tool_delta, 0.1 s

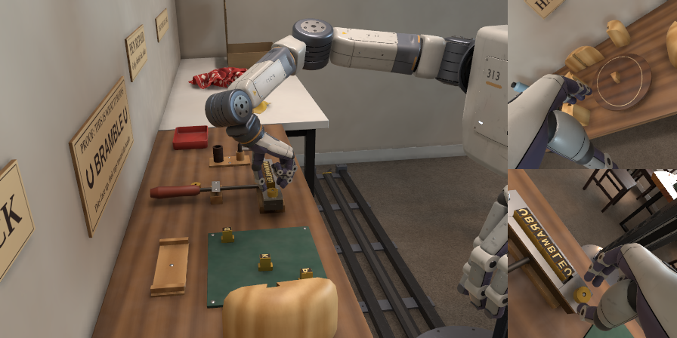R 27 457 916, 0 100 -1, 89 1 46, 31, tips 15 24 124, 23 69 125, 7 70 125, -10 40 66, -22 40 59. L 241 268 338, 0 100 0, 96 0 29, 96, tips 15 12 123, 21 -106 124, 4 -106 125, -13 -107 122, -28 -104 102. Base. Camera 539, -1 42 91, 100 3 0

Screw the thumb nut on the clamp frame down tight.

R500500499500501440499t500499500i500500500m500501500r500500499l500500500 L500500500500500500500 B500500500
